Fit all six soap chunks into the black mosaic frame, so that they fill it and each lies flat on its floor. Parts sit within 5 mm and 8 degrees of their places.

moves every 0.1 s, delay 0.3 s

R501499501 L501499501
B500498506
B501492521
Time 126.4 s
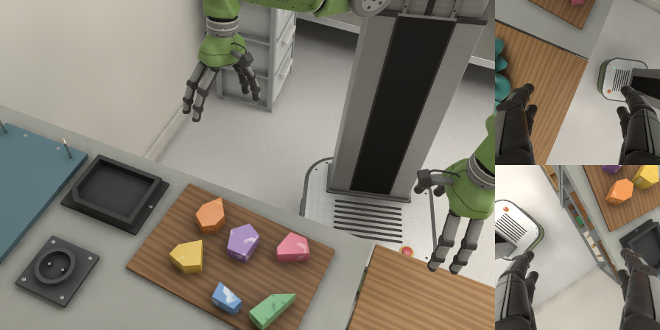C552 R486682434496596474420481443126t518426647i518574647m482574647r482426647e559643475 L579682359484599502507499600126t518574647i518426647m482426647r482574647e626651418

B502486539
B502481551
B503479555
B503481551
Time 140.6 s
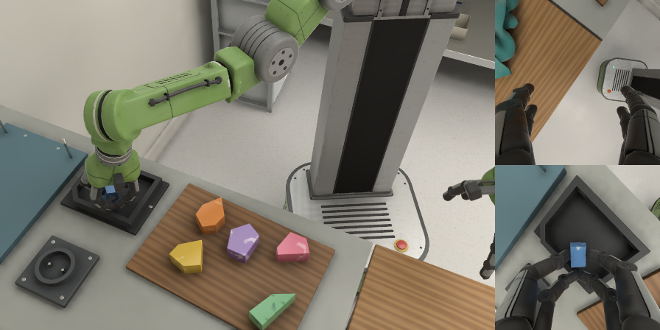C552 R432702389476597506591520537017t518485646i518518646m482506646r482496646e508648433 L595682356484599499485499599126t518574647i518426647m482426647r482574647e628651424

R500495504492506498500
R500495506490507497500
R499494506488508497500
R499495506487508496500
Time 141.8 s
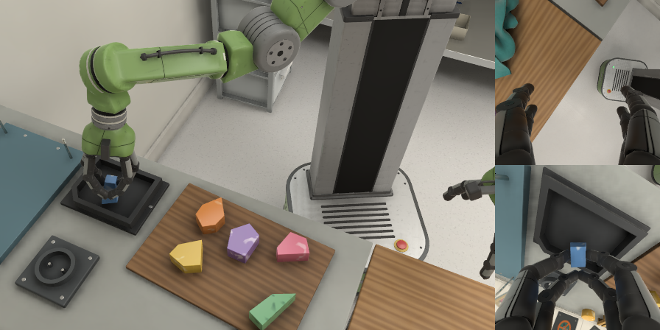C552 R431698392483594471598518500017t518485646i518518646m482506646r482496646e510651445 L595682356484599499485499599126t518574647i518426647m482426647r482574647e628651424

R499499505487508497500
R499500505488508497500
R500501505489508497500
R500501505489507497500
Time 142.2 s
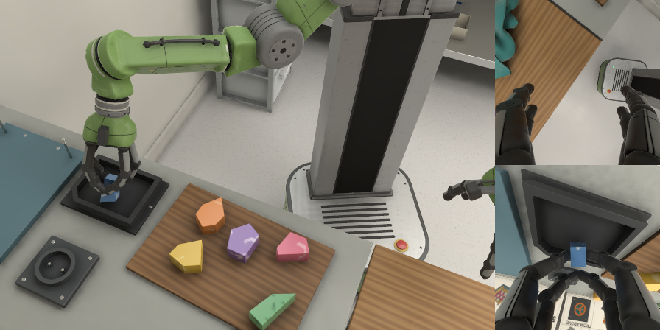C552 R431697394483588455598511484017t518485646i518518646m482506646r482496646e513654450 L595682356484599499485499599126t518574647i518426647m482426647r482574647e628651424

R500501505489506498500
R502503506490504500500
R503503508492501502500
R504504509493500502500
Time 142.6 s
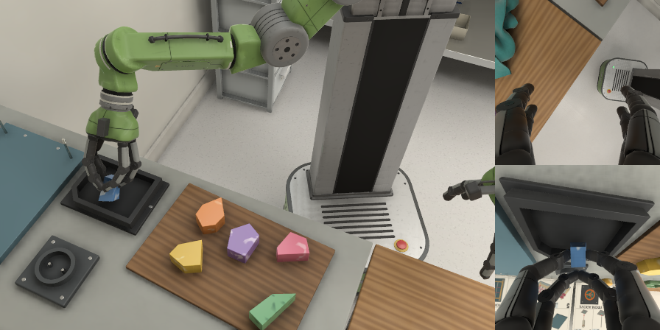C552 R430698395480579442596503471017t518485646i518518646m482506646r482496646e516656454 L595682356484599499485499599126t518574647i518426647m482426647r482574647e628651424

R503505509495500502500
R503506508496500502500
R503506507
R502505505499500500500
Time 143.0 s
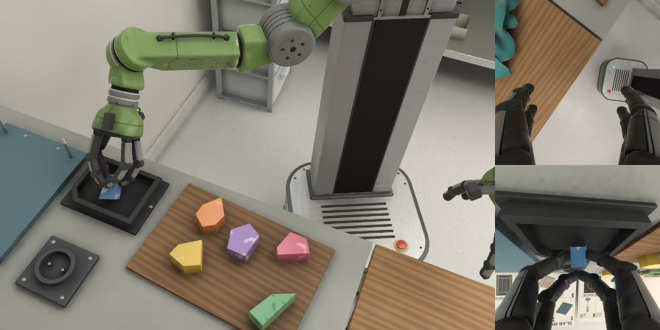C552 R431699398478571433595500468017t518485646i518518646m482506646r482496646e520658457 L595682356484599499485499599126t518574647i518426647m482426647r482574647e628651424

R501504503
R501502502
hold
hold
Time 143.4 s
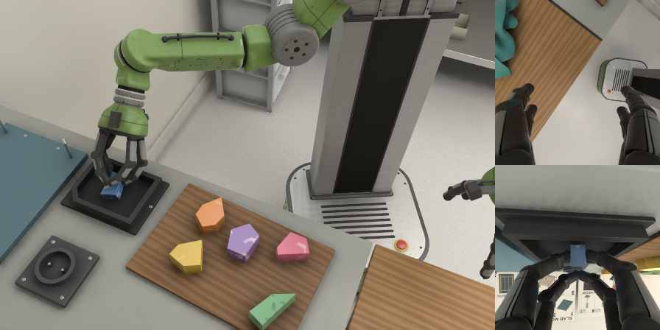C552 R431702400476568431595500468016t518485646i518518646m482506646r482496646e522659458 L595682356484599499485499599126t518574647i518426647m482426647r482574647e628651424

R501500501t500509496i500487495m500486493r500515492
Rt500499500i500501500m500499500r500501500
R501500501m500501500r500499500
Rt500498500i500502500m500501500r500499500
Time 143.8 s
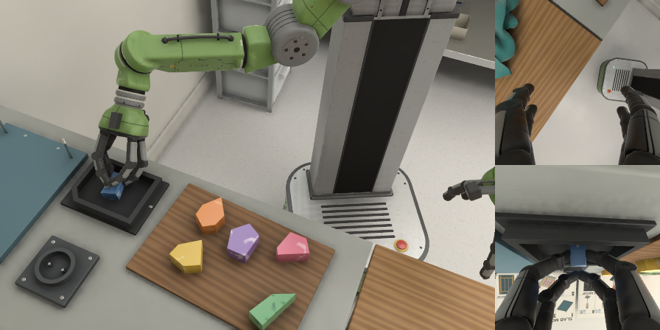C552 R431703400476568431595500468015t518486646i518517645m482506646r482496646e522659458 L595682356484599499485499599126t518574647i518426647m482426647r482574647e628651424

Rt500498500i500502500m500501499r500499499
Rt500498500i500502500m500502500r500498500
Rt500491500i500509500m500512500r500488500
Rt500486500i500514501m500519500r500478500
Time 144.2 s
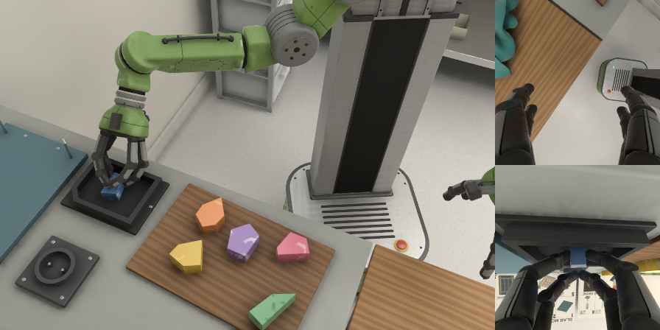C552 R431703400476568431595500468020t518483646i518520646m482509647r482494647e522659458 L595682356484599499485499599126t518574647i518426647m482426647r482574647e628651424

Rt500484500i500516501m500521500r500476500
R501498501502500500500t500491500i500510500m500515500
R501497500505500499500t500498500i500504500
R501496499507500497500i500499500
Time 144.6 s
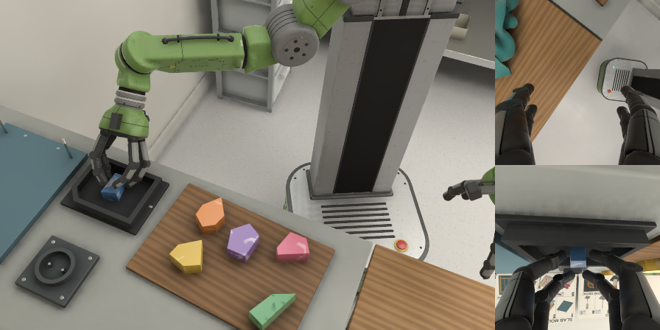C552 R431703400476568431595500468042t518472646i518530646m482522647r482480647e522659458 L595682356484599499485499599126t518574647i518426647m482426647r482574647e628651424

R500495499511500496500i500497500
R500494499515500495500i500497500
R500494499518500494500
R500493499518500494500
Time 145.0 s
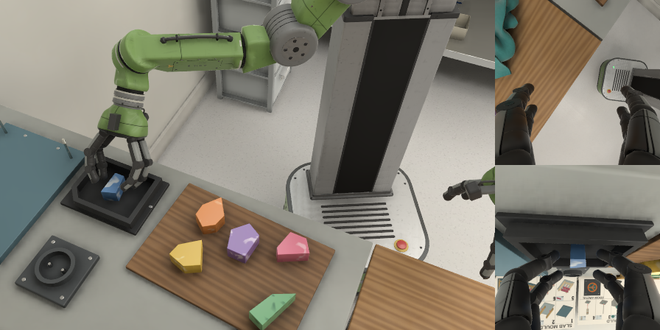C552 R432703400478573435595500468054t518466646i518536647m482533647r482468647e521659457 L595682356484599499485499599126t518574647i518426647m482426647r482574647e628651424

R500492498518500494500
R500493498519500494500
R500493499519500494500
R500494499519500494500
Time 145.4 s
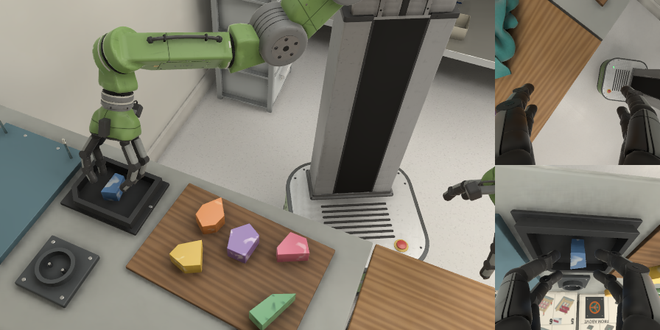C552 R431701400485588455595500468051t518467646i518534647m482533647r482467647e514654452 L595682356484599499485499599126t518574647i518426647m482426647r482574647e628651424

R500494498517500495500
R501495498515499495500
R501496499511500496500
R501496500507500498500
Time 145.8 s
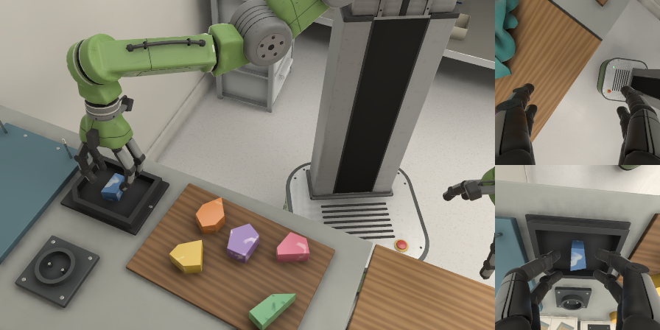C552 R431699399495599485595500467051t518467646i518534647m482533647r482467647e503645442 L595682356484599499485499599126t518574647i518426647m482426647r482574647e628651424

hold
R501498501501500500500
hold
hold
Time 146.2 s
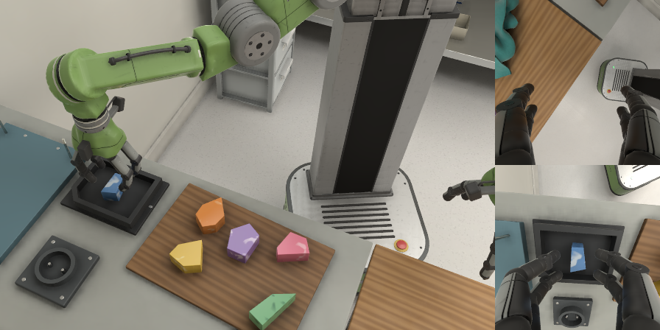C552 R431697399500600500595500468051t518467646i518534647m482533647r482467647e499641437 L595682356484599499485499599126t518574647i518426647m482426647r482574647e628651424

R501500501
hold
hold
hold
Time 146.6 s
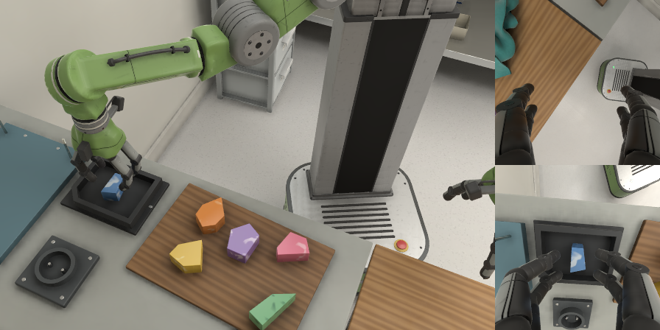C552 R431697399500600500595500468051t518467646i518534647m482533647r482467647e499641437 L595682356484599499485499599126t518574647i518426647m482426647r482574647e628651424

R501503500t500505500i500495500m500495500r500506499
R501508499
R501511499t500505500i500495500m500495500r500505500
R501512499t500505500i500495500m500495500r500504500
R501509500t500505500i500495500m500495500r500504500
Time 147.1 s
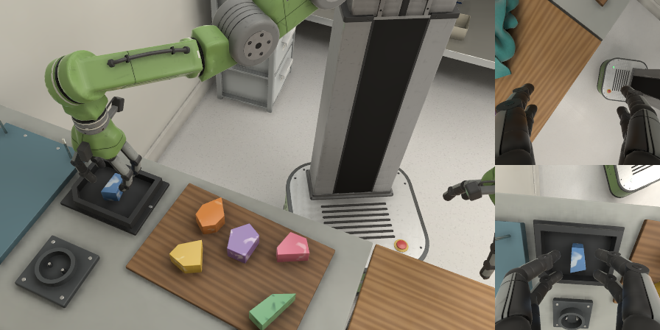C552 R431698399500600500595500468049t518468646i518533647m482532647r482468647e499641437 L595682356484599499485499599126t518574647i518426647m482426647r482574647e628651424

R501504501t500504500i500495500m500495500r500505500
Rt500504500i500495500m500495500r500505500
Rt500504500i500495500m500495500r500505500
R501499501t500504500i500495500m500495500r500505500
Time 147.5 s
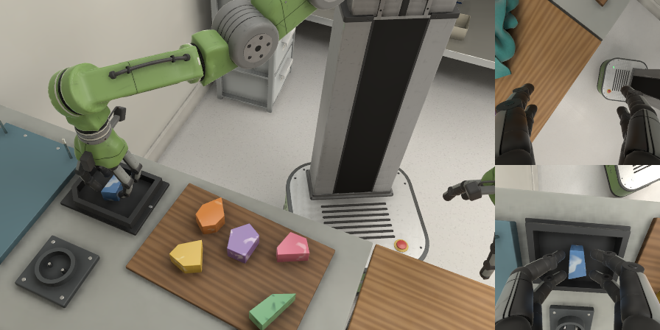C552 R431704398500600500595500468034t518476646i518526647m482525647r482475646e499642436 L595682356484599499485499599126t518574647i518426647m482426647r482574647e628651424

Rt500504500i500495500m500499500r500499500
Rt500504500i500495500r500499500
Rt500504501i500495500
Rt500501500i500499499m500497499r500502499
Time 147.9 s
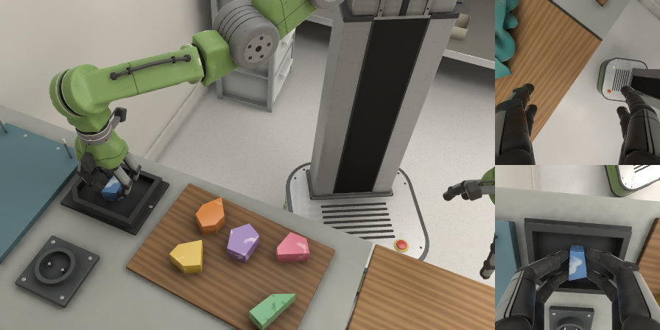C552 R431704398500600500595500468025t518480646i518521647m482522647r482479647e499642437 L595682356484599499485499599126t518574647i518426647m482426647r482574647e628651424

Rt500505498i500492497m500490497r500509497
R501496501t500510495i500485494m500484494r500516495
R501493501t500513494i500481492m500481492r500519493
R500489501t500512495m500481493
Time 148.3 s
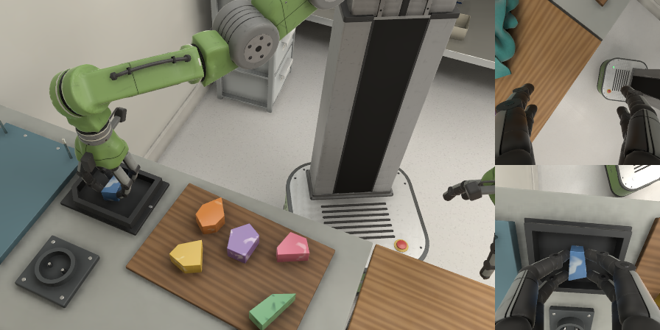C552 R431704398500600500595500468020t518482647i518518647m482521647r482478647e499642437 L595682356484599499485499599126t518574647i518426647m482426647r482574647e628651424

R499486503r500518494
R495484507i500483493
R491486512
R485489517
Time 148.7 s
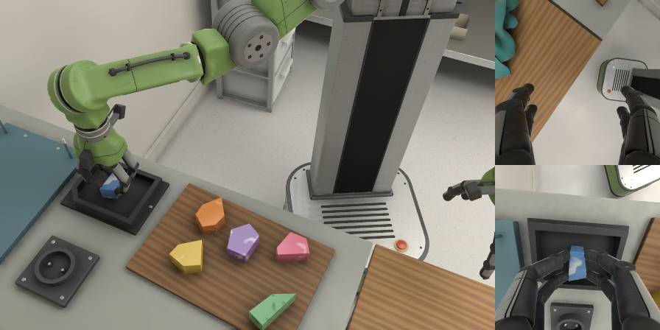C552 R431701398500600500595500468017t518484646i518516646m482520646r482480646e499642437 L595682356484599499485499599126t518574647i518426647m482426647r482574647e628651424

R482493520
R484498518
R488499514
R494500509
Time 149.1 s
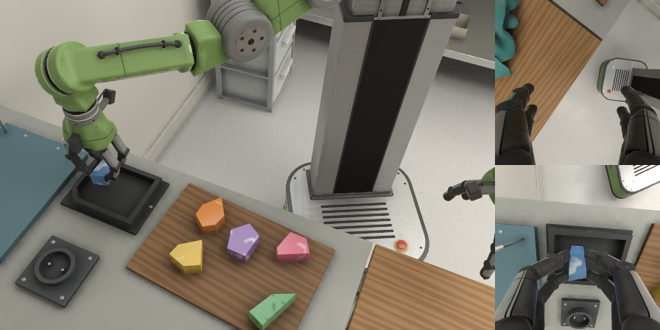C552 R426696404500600500595500468017t518484646i518516646m482520646r482480646e496639438 L595682356484599499485499599126t518574647i518426647m482426647r482574647e628651424

hold
R501500501
hold
hold
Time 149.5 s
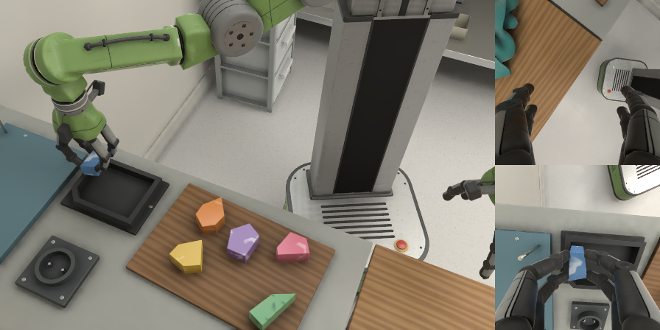C552 R421696409500600500595500468017t518484646i518516646m482520646r482480646e492637440 L595682356484599499485499599126t518574647i518426647m482426647r482574647e628651424

hold
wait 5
R501500502
R501501503
R501503503
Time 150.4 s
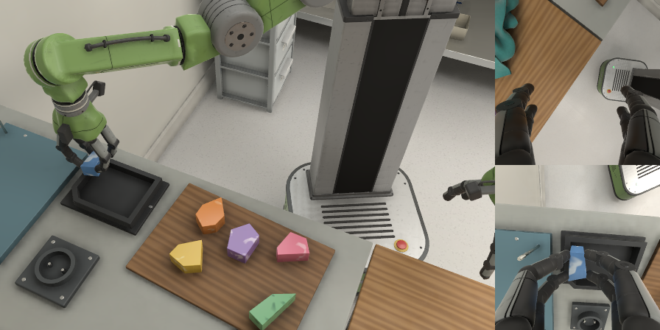C552 R421696409500600500595500468017t518484646i518516646m482520646r482480646e492637440 L595682356484599499485499599126t518574647i518426647m482426647r482574647e628651424

R501504502
R501505501
R501505501
R500506502
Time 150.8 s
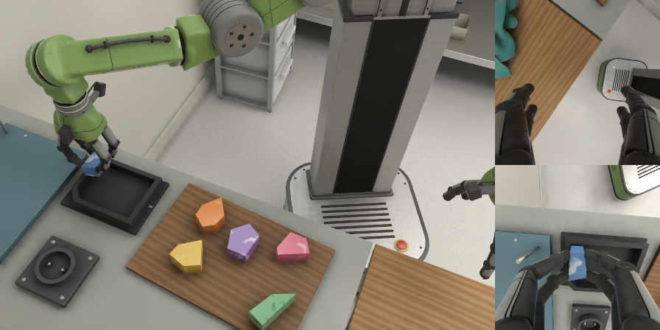C552 R421698409500600500595500468017t518484646i518516646m482520646r482480646e492638440 L595682356484599499485499599126t518574647i518426647m482426647r482574647e628651424

R500507503
R500505502
R500502502
R501501501
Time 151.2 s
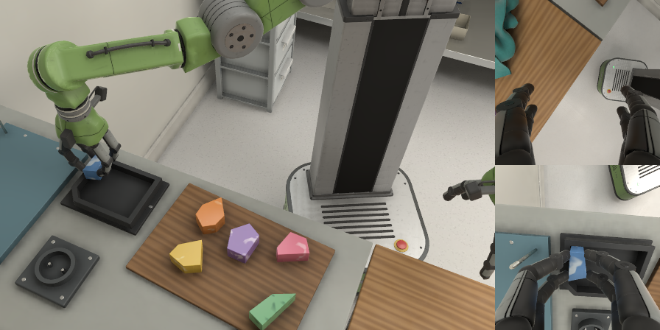C552 R421702410500600500595500468017t518484646i518516646m482520646r482480646e492639440 L595682356484599499485499599126t518574647i518426647m482426647r482574647e628651424

hold
R501499501
hold
Rt500509497i500487496m500487496r500513496
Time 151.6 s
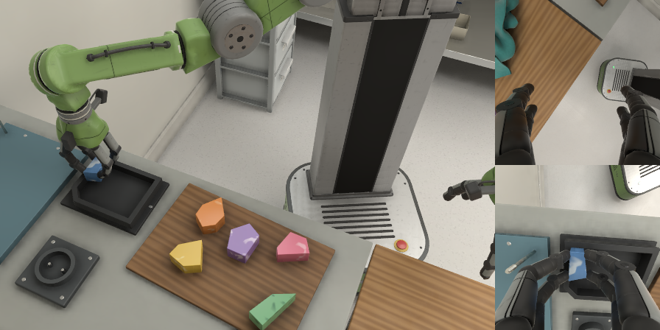C552 R421703410500600500595500468017t518484646i518516646m482520646r482480646e492639440 L595682356484599499485499599126t518574647i518426647m482426647r482574647e628651424

R501499501t500503499i500495499m500495499r500505499
Rt500499500i500501500m500501500r500499500
Rt500499500r500499500
Rt500498500i500502500m500501500r500498500
Rt500498500i500502500m500502500r500498500
R502499501499499501500t500494500i500507500m500505500r500495500
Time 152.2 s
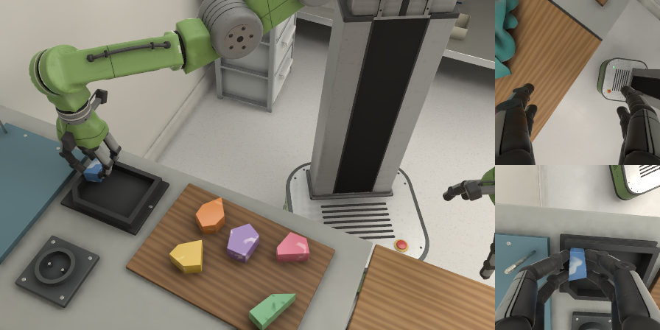C552 R421703410500600500595500468020t518482646i518518647m482522647r482478647e492639440 L595682356484599499485499599126t518574647i518426647m482426647r482574647e628651424

R505495500498498504500t500488500i500512500m500511500r500489500
R510490498497495507500t500485500i500516500m500514500r500486500
R522484493495489512500m500510500r500490500e536525509
R535480487494482516500t500494500r500495500e550531513
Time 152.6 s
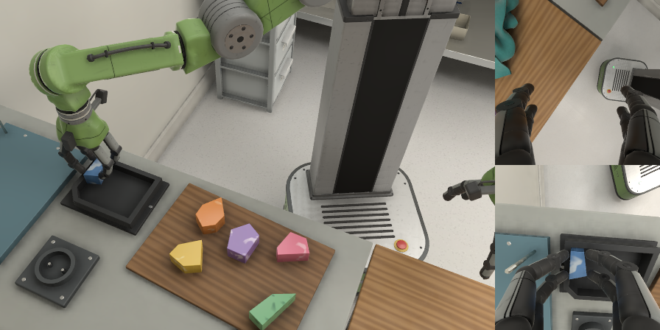C552 R421703410499600499595501468026t518479646i518521647m482524647r482476647e493639440 L595682356484599499485499599126t518574647i518426647m482426647r482574647e628651424

R548478482495475517500r500499500e557529516
R555478478496470517500e557523518
R558483475498468514500e550518517 Le499499499
R557489474500468510500
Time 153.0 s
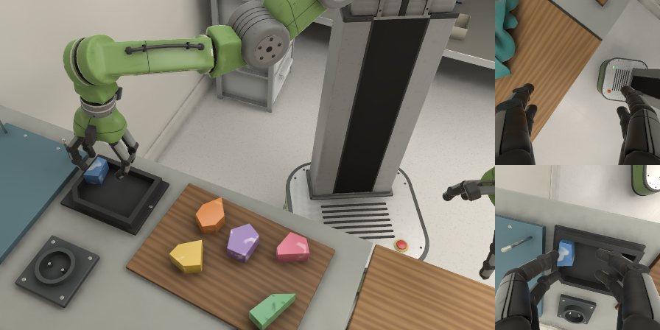C552 R429697406483598492597516483055t518465647i518536647m482536647r482463647e508650445 L595683356484599499485499599126t518574647i518426647m482426647r482574647e628651424

R553495471503468506500
R549499466505468504500
R548500462505468503500
R549501460504468503500
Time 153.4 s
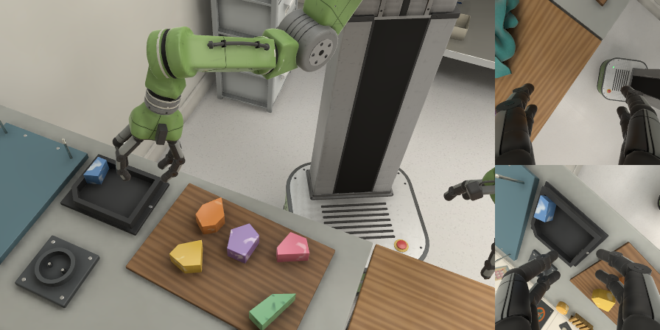C552 R456689393469592476587538532056t518464647i518536647m482537647r482463647e533658453 L595682356484599499485499599126t518574647i518426647m482426647r482574647e628651424

R552500460504468503500
R556500463505468503500
R561502470509467500500
R564505477513467497500
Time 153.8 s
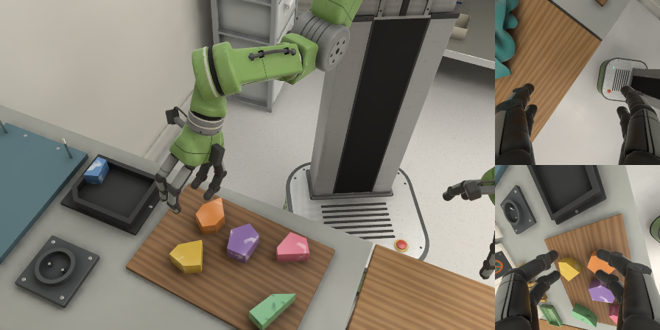C552 R473689378475592471564538566056t518464647i518536647m482537647r482463647e536658452 L594682356484599499485499599126t518574647i518426647m482426647r482574647e628651424

R563508485516469496500
R558511492518472495500
R545511497517478495500
R530511500514485496500
